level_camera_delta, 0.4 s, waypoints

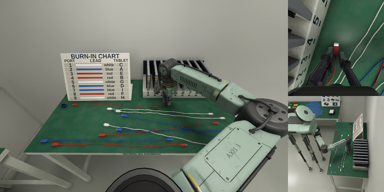R 150 512 491, 14 99 6, 37 0 -93, 15. Base. Head 0 43. Camera 1352, 0 69 73, 100 0 0

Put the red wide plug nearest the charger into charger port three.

R490494501502445498485
